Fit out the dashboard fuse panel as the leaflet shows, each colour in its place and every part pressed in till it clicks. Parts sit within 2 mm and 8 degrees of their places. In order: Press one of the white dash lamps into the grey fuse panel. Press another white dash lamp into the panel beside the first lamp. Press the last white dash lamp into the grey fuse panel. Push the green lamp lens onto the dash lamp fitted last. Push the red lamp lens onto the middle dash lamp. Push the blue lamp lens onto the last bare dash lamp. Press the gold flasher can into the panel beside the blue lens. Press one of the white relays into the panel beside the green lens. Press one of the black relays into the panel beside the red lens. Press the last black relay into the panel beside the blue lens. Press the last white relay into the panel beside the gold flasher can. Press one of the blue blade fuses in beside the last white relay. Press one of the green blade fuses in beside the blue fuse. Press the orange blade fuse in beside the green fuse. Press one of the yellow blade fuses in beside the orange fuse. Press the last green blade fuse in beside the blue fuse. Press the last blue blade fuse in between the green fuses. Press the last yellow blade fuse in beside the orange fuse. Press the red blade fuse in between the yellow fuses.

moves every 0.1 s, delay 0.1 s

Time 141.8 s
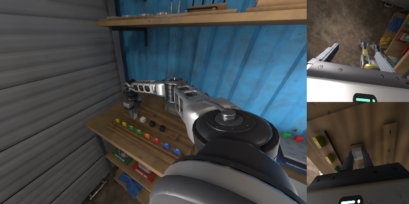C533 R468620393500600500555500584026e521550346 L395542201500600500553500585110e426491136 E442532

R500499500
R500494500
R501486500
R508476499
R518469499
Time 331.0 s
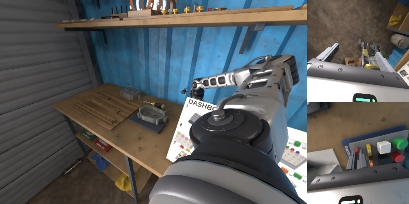C533 R559614384500600500555500584008e581526324 L395543201500600500553500585110e427491137 E442532

R500517499
R500507499
R500503499
R500499499
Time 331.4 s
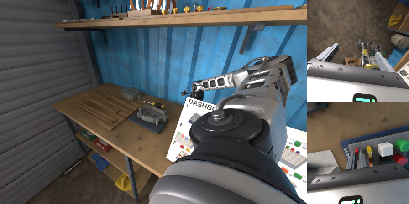C533 R559617384499600501554499584008e580527324 L395543201500600500553500585110e427491137 E442532

R500498499
hold
hold
R500499499500500500500
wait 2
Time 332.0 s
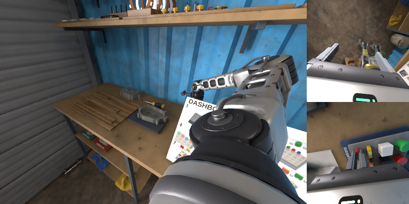C533 R559616383499600501554500584008e580526323 L395542201500600500553500585110e426491136 E442532

hold
R500500500500500500500
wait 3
R500500500500500500510
R500500500500500500508
hold
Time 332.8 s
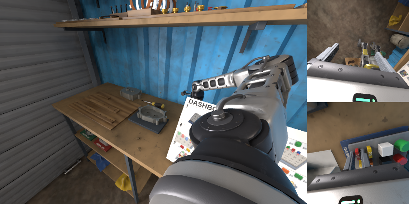C533 R559616383499600501554500584018e580526323 L395542201500600500553500585110e426491136 E442532

hold
R500498500
R500492500
R500485500499500499500
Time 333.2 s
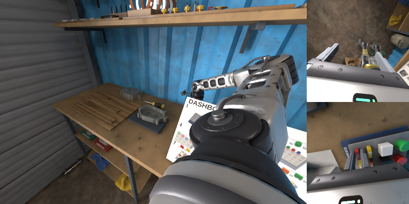C533 R559615383499600501554500584016e581526323 L395542201500600500553500585110e426491136 E442532

R500476500
R502467499
R510461498
R518459498500500501540
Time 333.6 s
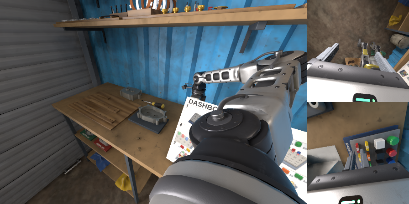C533 R560604383500600500554500584016e582523320 L395542201500600500553500585110e427491136 E442532

R526463497500500501540e511493483
R532469496500500500540
R535476496499500500532
R534482496
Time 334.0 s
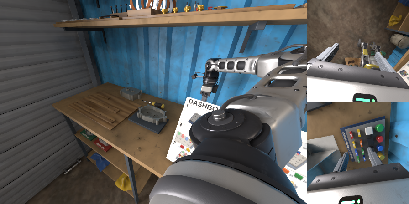C533 R572588381500600500554500584071e587519313 L395542201500600500553500585110e426491136 E442532

R526489497
R518493498
R510497499
R505499500
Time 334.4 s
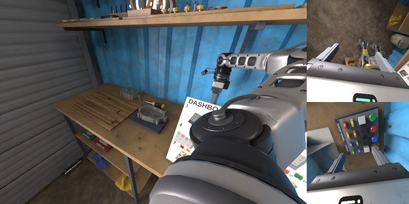C533 R582584380499600500554501584080e588518309 L395542201500600500553500585110e426491136 E442532

hold
hold
hold
hold
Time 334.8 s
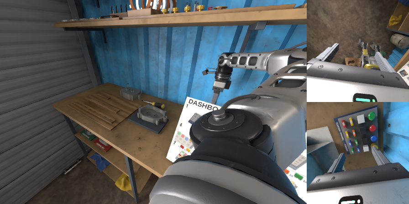C533 R583583380499600500554501584080e588518309 L395542201500600500553500585110e426491136 E442532

hold
hold
hold
hold
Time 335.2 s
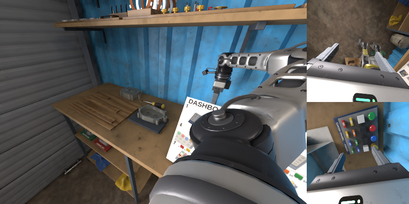C533 R583584380500600500554501584080e588518309 L395542201500600500553500585110e426491136 E442532

done
